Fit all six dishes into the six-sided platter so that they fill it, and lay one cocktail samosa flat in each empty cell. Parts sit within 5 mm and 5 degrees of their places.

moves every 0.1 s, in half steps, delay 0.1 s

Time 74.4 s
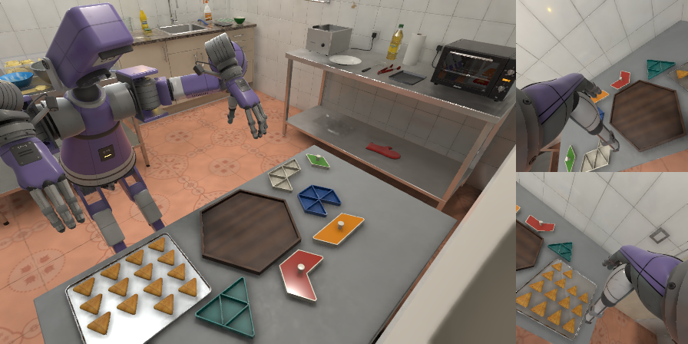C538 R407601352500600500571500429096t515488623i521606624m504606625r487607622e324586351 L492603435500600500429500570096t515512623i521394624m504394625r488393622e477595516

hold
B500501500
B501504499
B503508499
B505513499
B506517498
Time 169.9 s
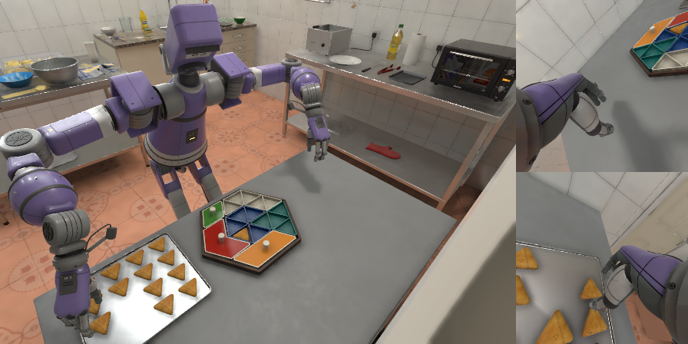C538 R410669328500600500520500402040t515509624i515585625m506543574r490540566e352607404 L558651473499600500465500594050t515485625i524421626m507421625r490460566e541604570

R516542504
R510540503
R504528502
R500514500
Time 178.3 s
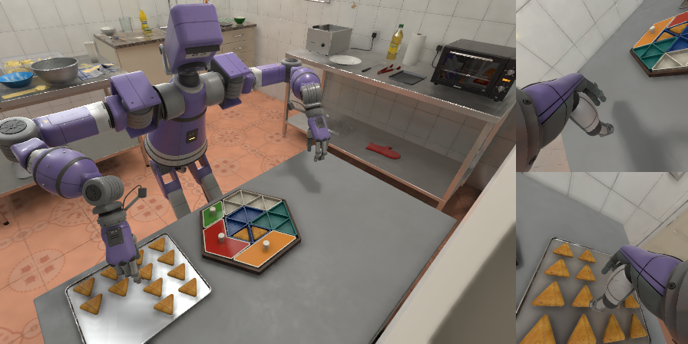C538 R420666355504600502529500404040t515509625i515584625m506544574r490540566e345600411 L558651473499600500465500594050t515485625i524421626m507421625r490460566e541604570

R446512473497518510500
R471514483497510505500
R488510494
R496502498
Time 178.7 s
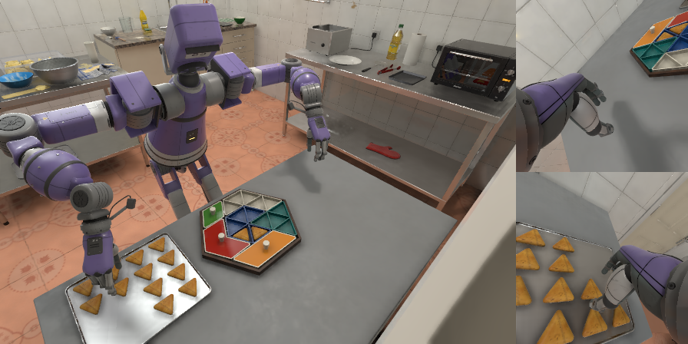C538 R412668351500600500520500402040t515509625i515584625m506544574r490540566e344599413 L558651473499600500465500594050t515485625i524421626m507421625r490460566e541604570

R500500500
hold
hold
R506508501
R512518504
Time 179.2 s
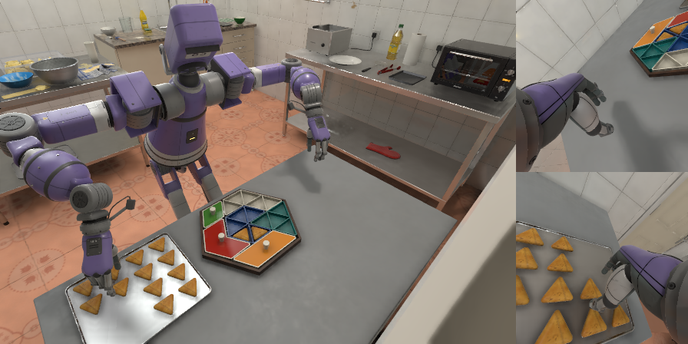C538 R412669351500600500520500402040t515509625i515584625m506544574r490540566e344600412 L558651473499600500465500594050t515485625i524421626m507421625r490460566e541604570

R516532504
R518542505
R510538503
R504528502
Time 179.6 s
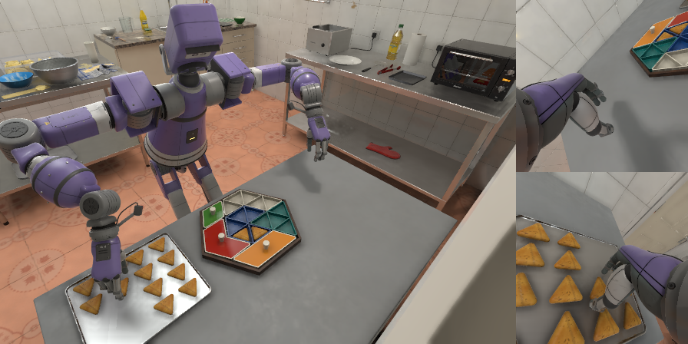C538 R415676352500600500520500402040t515509625i515584625m506544574r490540566e346603409 L558651473499600500465500594050t515485625i524421626m507421625r490460566e541604570

R500514500
hold
hold
Rt500502500i500497500
Rt500504500i500495500
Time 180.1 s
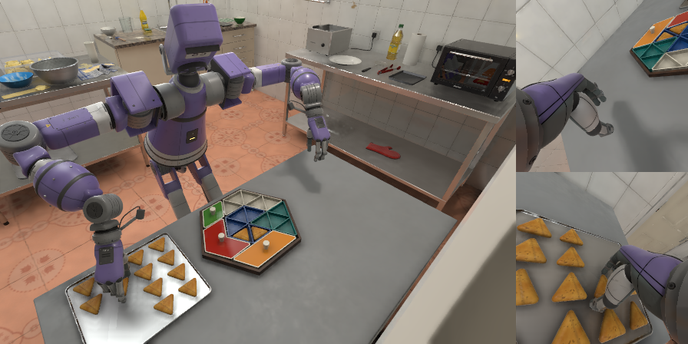C538 R415678352500600500520500402040t515509625i515584625m506544574r490540566e347603409 L558651473499600500465500594050t515485625i524421626m507421625r490460566e541604570

Ri500495500
Rt500504500i500495500
Rt500503500i500495500
Rt501499500i500499500
Rt501504500i501496500m500500499r500500499
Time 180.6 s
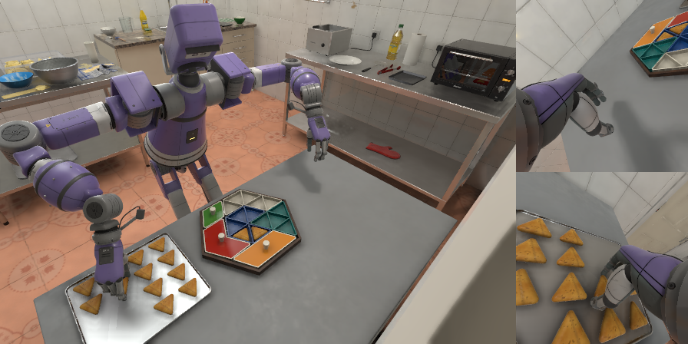C538 R415678352500600500520500402034t515512625i515578625m506544574r490540566e347603409 L558651473499600500465500594050t515485625i524421626m507421625r490460566e541604570

Rt500505499i500495499m500500497r500500497
Rt500507499i500494499
Rm500500497r500500497
R500498500m500500497r500500497
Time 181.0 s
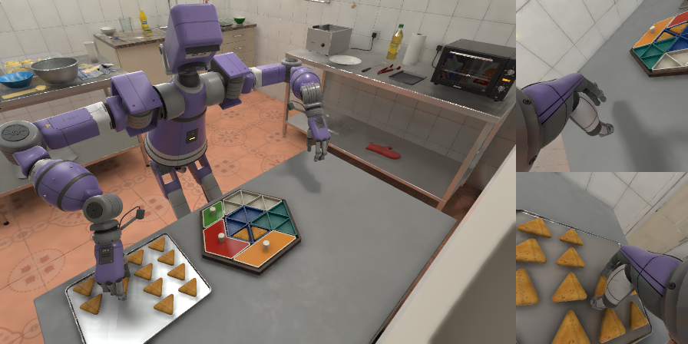C538 R415678352500600500520500402032t515513624i515577625m506544572r490540563e347603409 L558651473499600500465500594050t515485625i524421626m507421625r490460566e541604570

R502486501i501494500m500500497
R504470502500498500500m500500497r500501498
R514448512501494498500
R529430522503488495500
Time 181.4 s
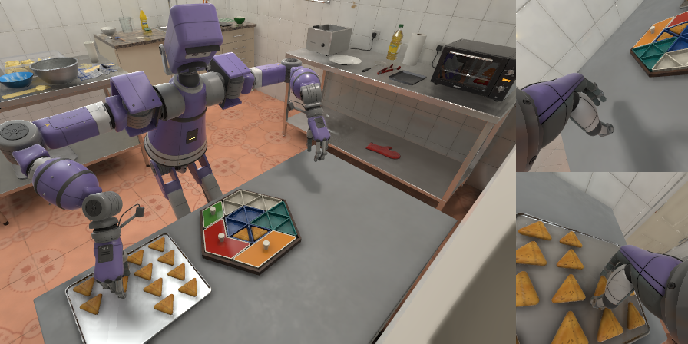C538 R416674352500600500521500402031t515514624i515576625m506544568r490541560e346602410 L558651473499600500465500594050t515485625i524421626m507421625r490460566e541604570

R548436538505478491500
R563452548505470487500
R571472554505468487500t499507500i500494499m500500499r500501499
R578484559507466486500
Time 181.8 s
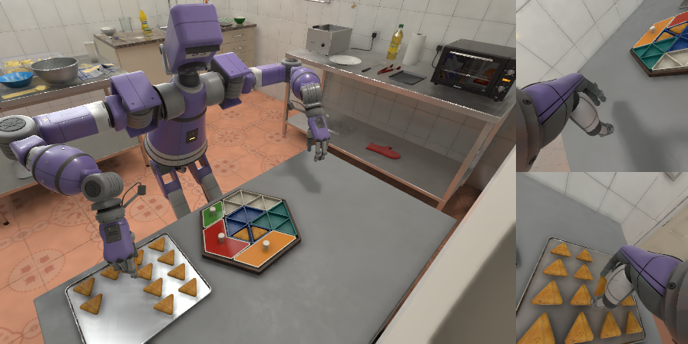C538 R427661361508600503538500408030t515514624i516575625m506544567r490541559e345600410 L558651473499600500465500594050t515485625i524421626m507421625r490460566e541604570

R578494558509464487500
R578500558509464487500
R578502558509466487500
R579500560511464488500
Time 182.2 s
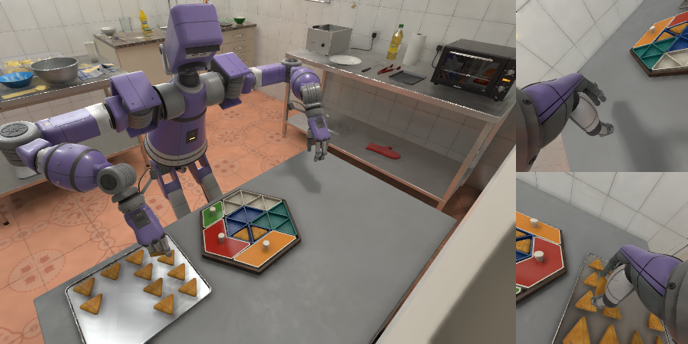C538 R444660374515598512561500421029t514515624i515575625m506544566r490542559e350605405 L558651473499600500465500594050t515485625i524421626m507421625r490460566e541604570

R578500558511464488500e539524466
R579502556513466488500
R579500556512466490500
R580502558513464491500t502505499
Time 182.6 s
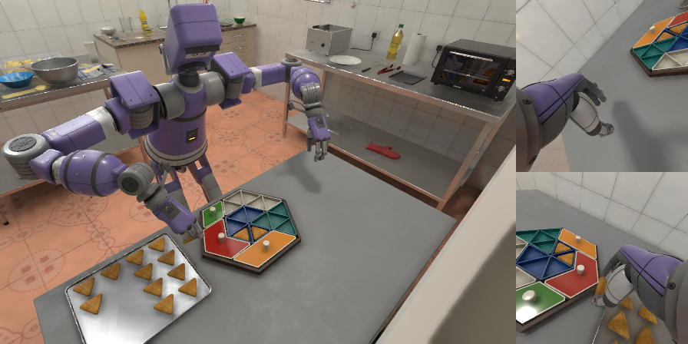C538 R462660387518595525580501440029t514516624i515575625m506544566r490542559e360611398 L558651473500600500465500594050t515485625i524421626m507421625r490460566e541604570

R579502556513466491500
R578506558513466491500
R569520550513470493500e569530474
R561532544512474495500e566530480
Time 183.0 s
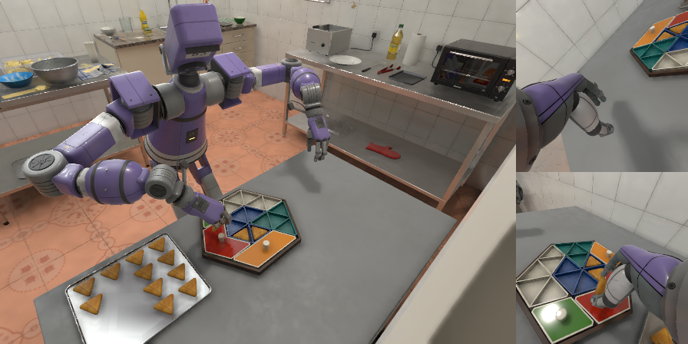C538 R479661400516591538593500462028t516516624i515574625m506544566r490542559e375618391 L558651473500600500465500594050t515485625i524421626m507421625r490460566e541604570

R535534524505484498500t499505500e540524491
R513534509503494499500e516516499
R502528501i500494500
R498526499
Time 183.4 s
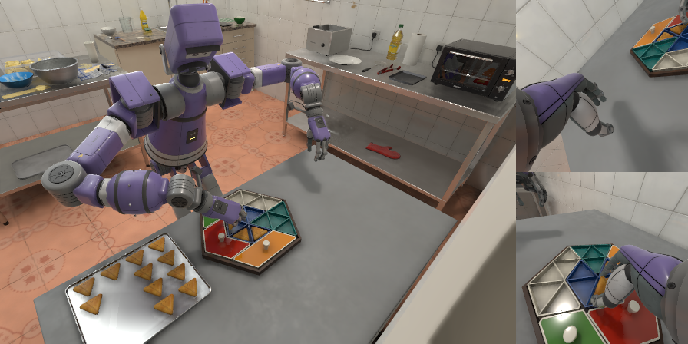C538 R485669405513589544596500472028t515516624i515574625m506544566r490542559e381622390 L558651473500600500465500594050t515485625i524421626m507421625r490460566e541604570

R498520499
R500516500
R500510500
hold
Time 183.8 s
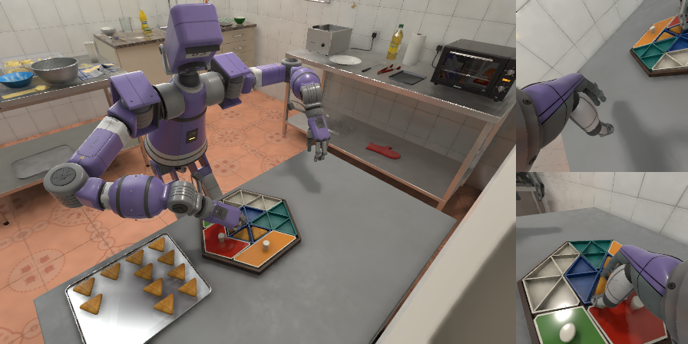C538 R485673405513589544596500471028t514516624i515574626m506544566r490542559e381624390 L558651473499600500465500594050t515485625i524421626m507421625r490460566e541604570

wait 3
Rt500503500i501497500
Rt500499500i500501500
hold
Rt500498500i500502500
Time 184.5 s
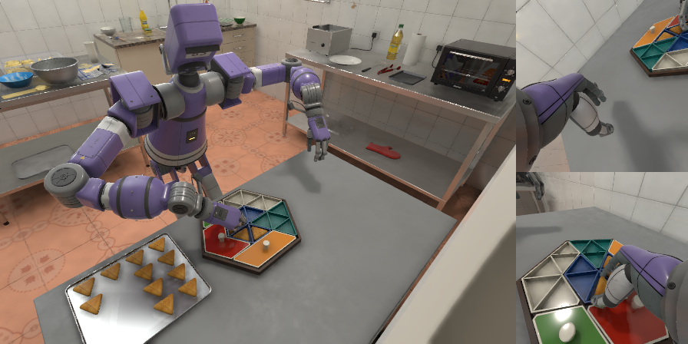C538 R485673405513589544596500471029t514515624i515575626m506544566r490542559e381624390 L558651473499600500465500594050t515485625i524421626m507421625r490460566e541604570

Rt500498500i500502500
Rt500497500i500503500
Rt500491500i500511500m500500503r500499503
Rt500490500i500512499m500500505r500499505
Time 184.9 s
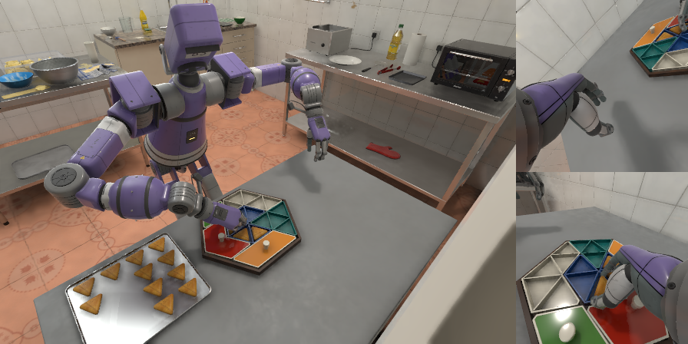C538 R485673405513589544596500471032t515514624i515577626m506544566r490542559e381624390 L558651473499600500465500594050t515485625i524421626m507421625r490460566e541604570

Rt500490500i500512499m500500506r500499505
Rt500497500i500502500r500499504
R498496499i500498500m500500503
R495484497500502500500i500496500
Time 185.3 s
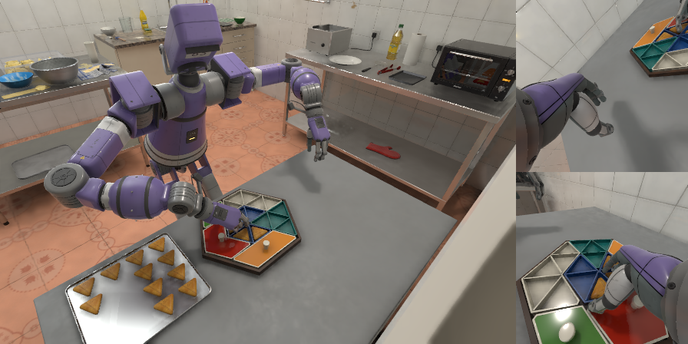C538 R485673405513589544596500471047t515504625i515588625m506544573r490540565e381623390 L558651473499600500465500594050t515485625i524421626m507421625r490460566e541604570

R481474488497508501500t500503500r500500501
R460470473494514504500t500504500
R441472457491520504500t500504500
R428478448489524504500
